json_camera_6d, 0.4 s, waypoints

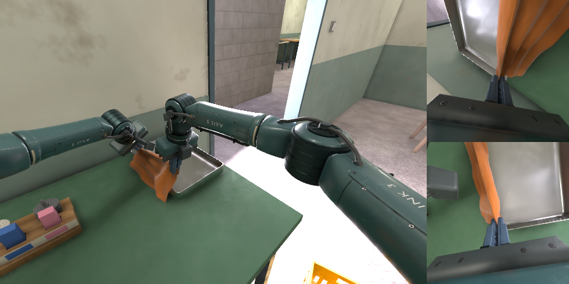R -118 81 592, -20 77 60, 72 -30 63, 3. L -276 17 714, -8 31 95, -63 72 -29, 3. Base. Head -6 31. Camera 472, 0 -85 -52
{"right": {"position": [-0.118, 0.081, 0.592], "rotation": [-0.666, -0.559, 0.494, 0.718, -0.302, 0.627], "gripper": 0.003}, "left": {"position": [-0.276, 0.017, 0.714], "rotation": [0.774, 0.619, -0.133, -0.627, 0.722, -0.292], "gripper": 0.003}, "base": [0.000, 0.000, 0.000], "head": [-0.101, 0.549]}

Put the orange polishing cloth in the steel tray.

{"right": {"position": [-0.064, 0.088, 0.648], "rotation": [-0.667, -0.588, 0.458, 0.695, -0.269, 0.667], "gripper": 0.004}, "left": {"position": [-0.227, 0.016, 0.761], "rotation": [0.820, 0.572, 0.015, -0.559, 0.806, -0.193], "gripper": 0.005}, "base": [0.000, 0.000, 0.000], "head": [-0.100, 0.551]}
